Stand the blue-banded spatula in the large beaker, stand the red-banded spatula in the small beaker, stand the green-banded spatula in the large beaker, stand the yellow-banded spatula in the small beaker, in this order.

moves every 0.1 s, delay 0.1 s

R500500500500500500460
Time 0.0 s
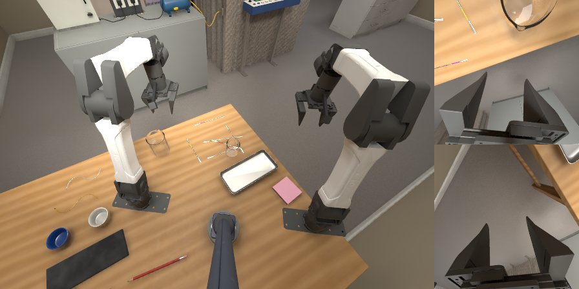C557 R590632359499600498401500513075 L443634378500600498401500513075

R498500499500500500460
R493500498500500500460
R485500495500500500477
R474500493501500500500
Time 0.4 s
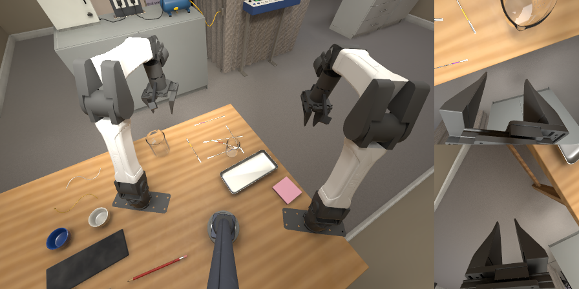C557 R588633358499600497401499513026 L443634378500600498401500513075

R462499491502500501500
R452498489502500502500
R444498488502500502500
R440498487502500503500
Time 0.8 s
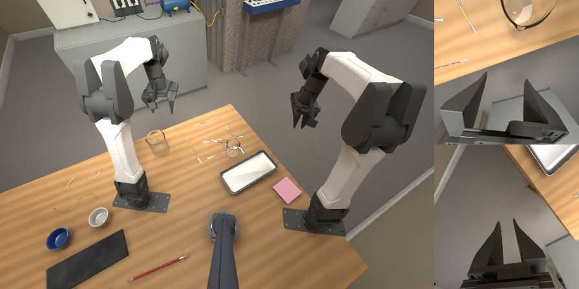C557 R573632355497600499401498513026 L443634378500600498401500513075

R438499487502501503500
R437499487501501503500
R437500487501500503500
R437501485501500503500
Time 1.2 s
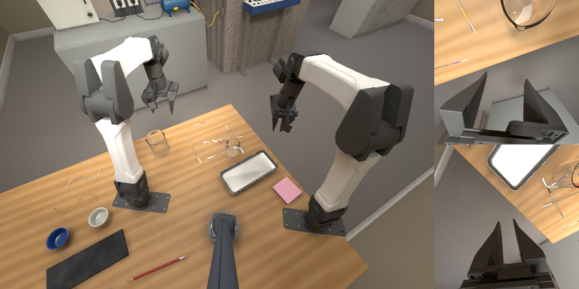C557 R551632351494600501401494513026 L443634378500600498401500513075

R438503483500500503500
R440505482500500503500
R446508482499500502500
R454508484499500502500
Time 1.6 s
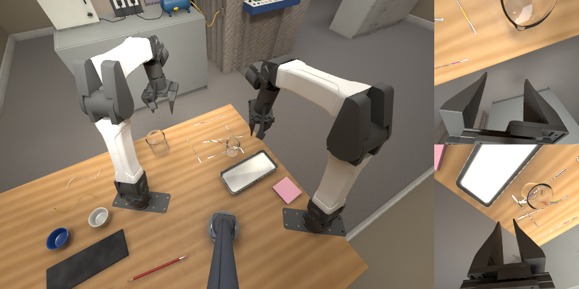C557 R531634346491600501401491513026 L443634378500600498401500513075

R464508487
R475506490
R484504494
hold
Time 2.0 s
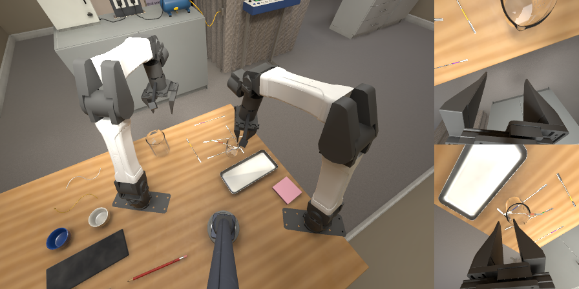C557 R522636342490599501401490513026 L443634378500600498401500513075

hold
hold
R500504501499502500500
R502508502498503501500
R502515502497504501500
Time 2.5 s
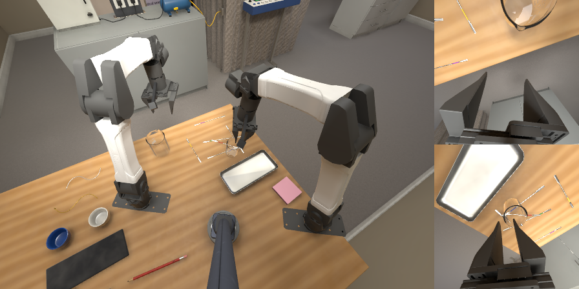C557 R521636342489599501402489514026 L443634378500600498401500513075

R503521502497504501500
R503522501497504500500
R502519500
R500512500
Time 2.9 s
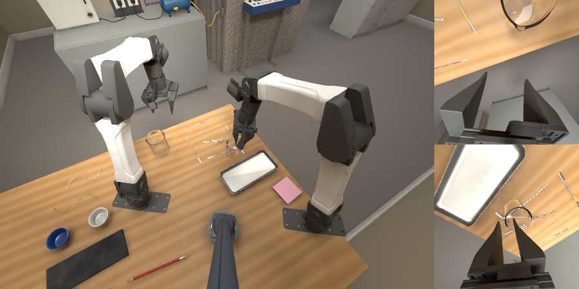C557 R522642342489599498402489518026 L443634378500600498401500513075

hold
R500503500
hold
R501503500499501501474
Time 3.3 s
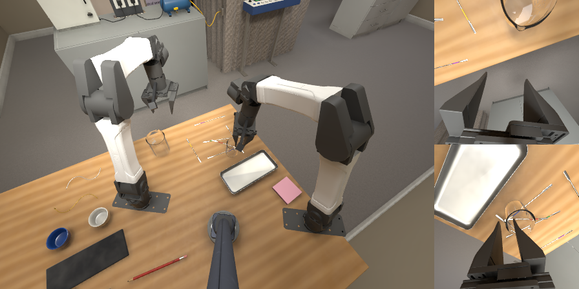C557 R522644342489599499402489518026 L443634378500600498401500513075

hold
R500502499
hold
hold
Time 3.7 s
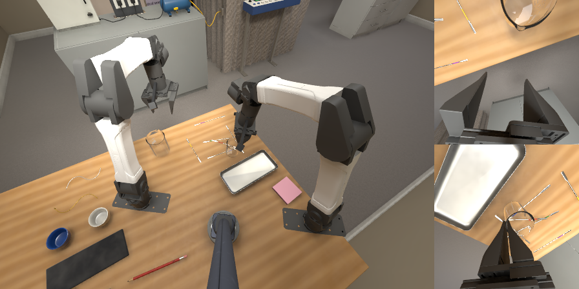C557 R521644343487599498403488519004 L443634378500600498401500513075

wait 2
R502499499
R502494498
R503489493500500498500
R504487490
R503493489
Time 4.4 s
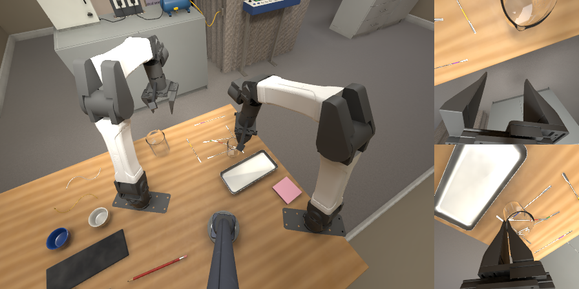C557 R522643341489599497402490519004 L443634378500600498401500513075

R503503489
R502509492501500500500
R501510496
R499507499
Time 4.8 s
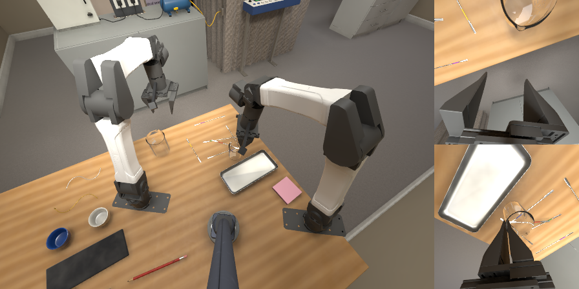C557 R523644338489599498402490519004 L443634378500600498401500513075

R499505499
hold
R499505500
hold
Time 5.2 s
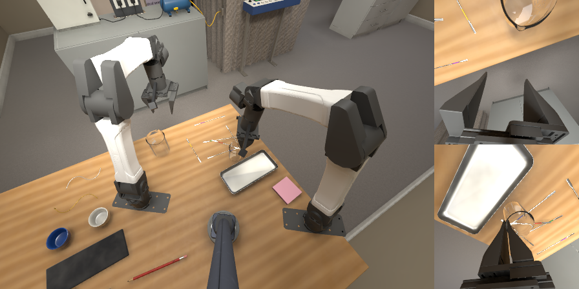C557 R523644337489599499402489518004 L443634378500600498401500513075

hold
R499505500500500500516
hold
hold
hold
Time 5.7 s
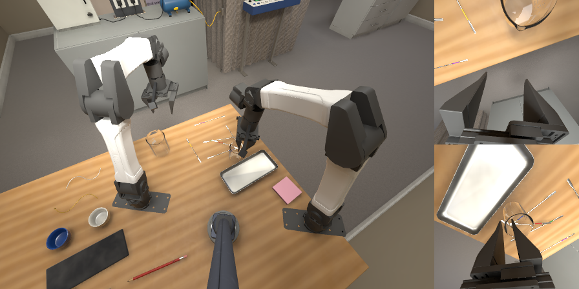C557 R523645337489599499402489518020 L443634378500600498401500513075

R499500500
R499496500
R498488500
R498478501
R498474501
R498477500
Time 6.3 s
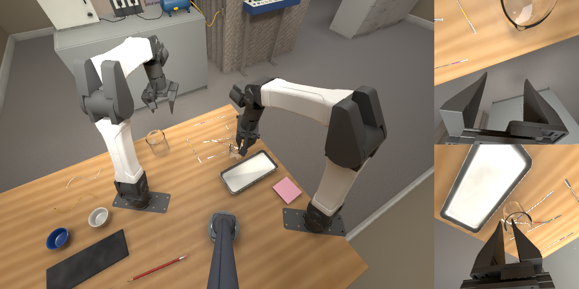C557 R523640337489599498402489519020 L443634378500600498401500513075

R499483499
hold
hold
hold
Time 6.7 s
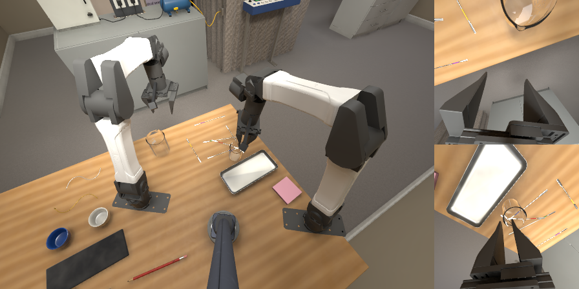C557 R523636337489599498402490518020 L443634378500600498401500513075

R497496501501498501506 L495499499500498500500
R494496502501495500500 L489498497500496500500
R491497503501491499500 L478497493500492500500
R488499503501487498500 L466495489500488500500
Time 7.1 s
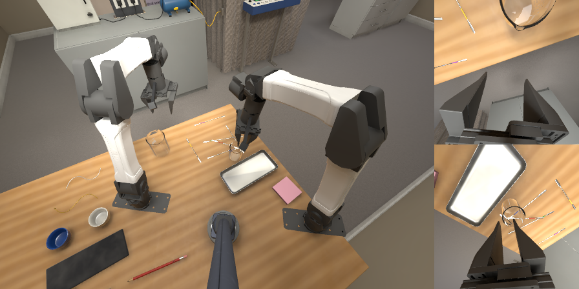C557 R522635338489599499402489515026 L441633378500600498401500510075

R486501504501483497500 L453493486500483500500
R485502504502479497500 L443492483500480500500
R486502504502477497500 L439492479500478500500
R487502503503476497500 L440492475500478499500
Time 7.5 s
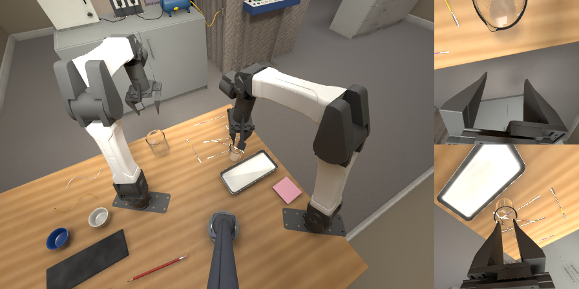C557 R517635339492600499400492494026 L424631374500600498400500490075

R488501503503476497500 L449493474500480499500
R490502503503476497500 L458494476500483499500
R491502503502476496500 L471495482500487500500
R493503503502476496500 L481496487500491500500
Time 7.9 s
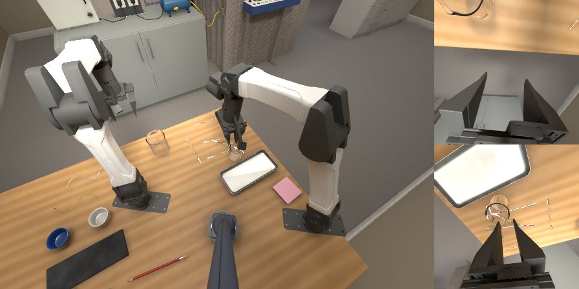C557 R514635340495600500406496466026 L407630366501600499406500467075

R493502503502476496500
R494502502502476497500
R494502503502475497500
R494502503502475496500
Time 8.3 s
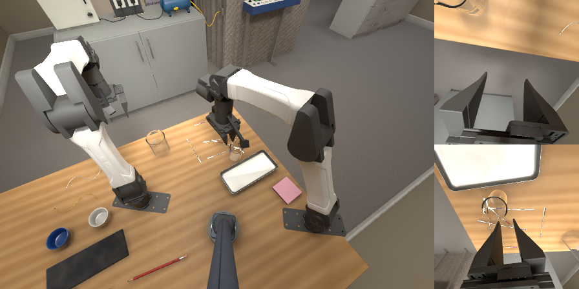C557 R511636341499600502419500441026 L403629364500600499408500462075

R495503504502476496500 L500499497
R495503503502476496500
R496503503501476495500
R495503503501476495500
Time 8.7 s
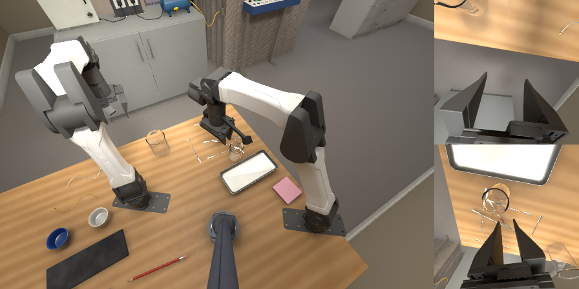C557 R510636342502600505440505420026 L403629364500600499408500462075

R495503504501476495500
R495503503500476495500
R495503503500476495500
R495504503500476495500
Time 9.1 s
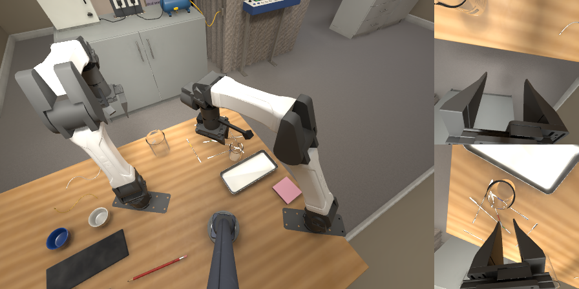C557 R508637343506600507465508407026 L403629364500600499408500462075

R496505503500476494500
R496506502499476493500
R495508501498476493500
R495510500497477493500
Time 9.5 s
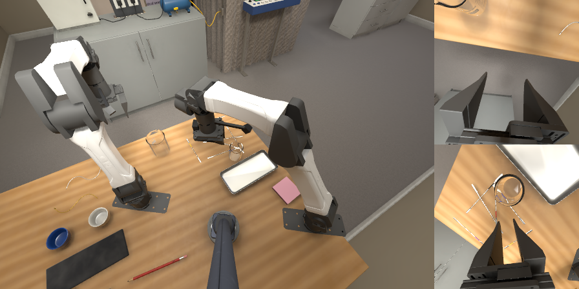C557 R506639344511599509493509401026 L403629364500600499408500462075

R496512499497477492500
R497514498497478491500
R499516496496481491500
R502518493495484491500
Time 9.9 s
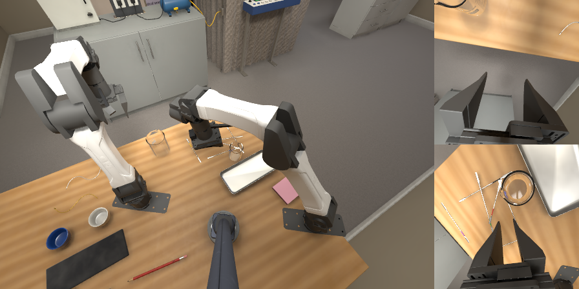C557 R505642344517598509520505402026 L403629364500600499408500462075

R504517493495489492500
R504515494496493493500
hold
R502506498
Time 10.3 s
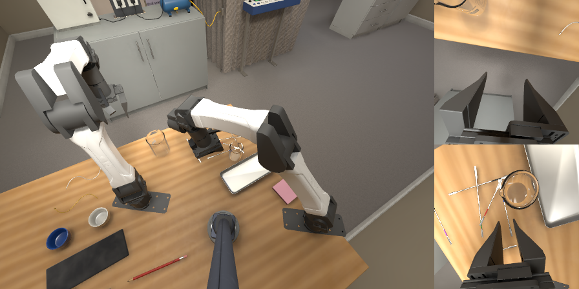C557 R506647342524597506532498405026 L403629364500600499408500462075

hold
hold
R498506499500499499491
R496511499501500500500
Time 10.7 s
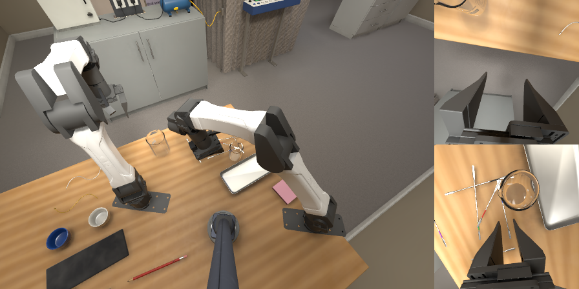C557 R506648342525597506532497405024 L403629364500600499408500462075

R495517499
R495520500
R496521501501500499500
R498519501
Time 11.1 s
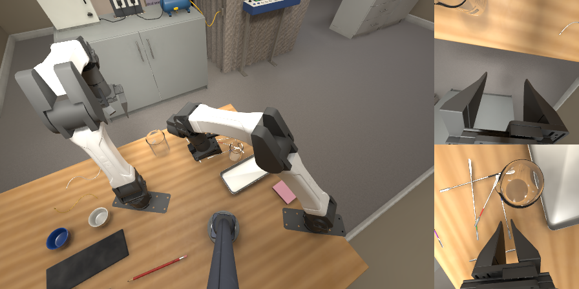C557 R504653341524597507532498405017 L403629364500600499408500462075

R499515500
R499512500
R499510500
R500510500
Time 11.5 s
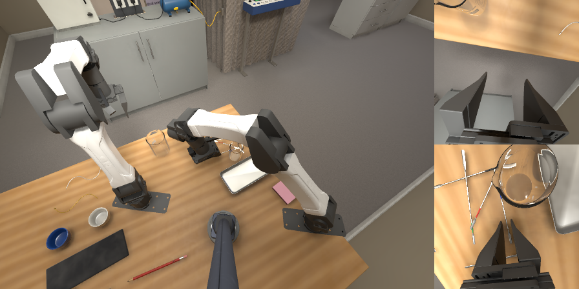C557 R503658342524597507532499405017 L403629364500600499408500462075

R500509500
R500510499
hold
hold
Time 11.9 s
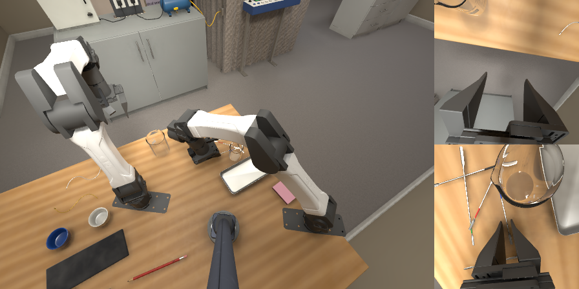C557 R503658342524597508533500405017 L403629364500600499408500462075

R501510499500501499483
hold
hold
hold
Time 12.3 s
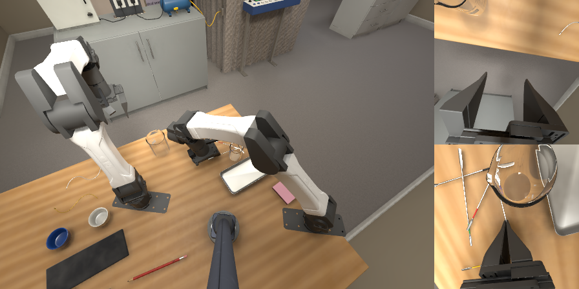C557 R504658341526596508532499405001 L403629364500600499408500462075

R498510502500500501500
R498508502499500503500
R498505502498500505500
R498500502497500508500
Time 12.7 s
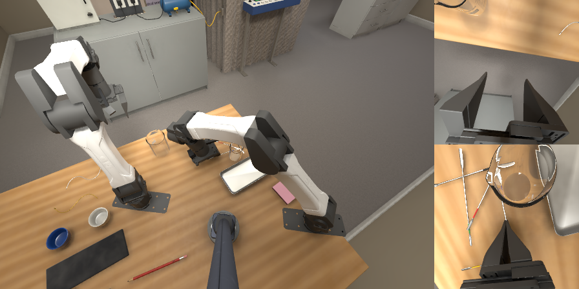C557 R504658341525597508533499405001 L403629364500600499408500462075

R498494502495500512500
R499487503494501517500
R499482503492501521500
R500480503492500523500
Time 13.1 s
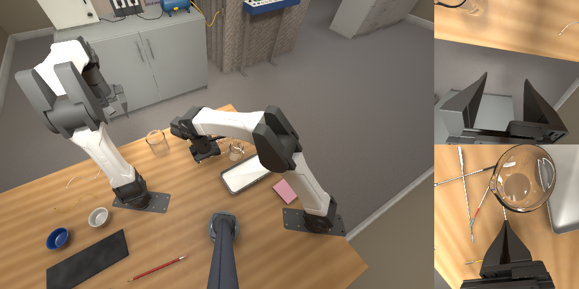C557 R504655342512599502532499405001 L403629364500600499408500462075

R501480503492500523500
R503480503492500523500
R504481503492500523500
R505481504492500523500
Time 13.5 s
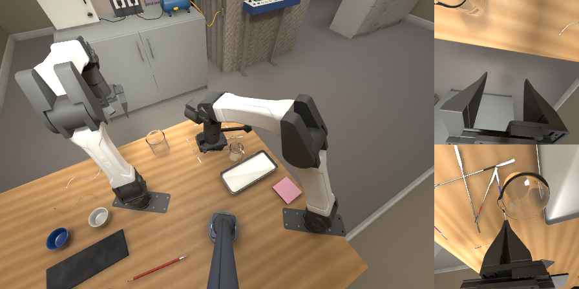C557 R506648342486599492532497405001 L403629364500600499408500462075

R506481504492500522500
R503481502493500519500
R500481500494500515500
R496483499497500510500
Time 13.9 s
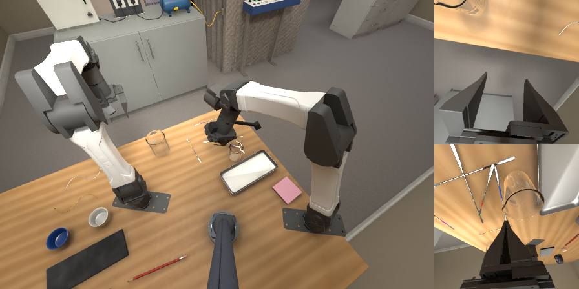C557 R507642343463591483532496405001 L403629364500600499408500462075

R494487497
R495491499
hold
hold
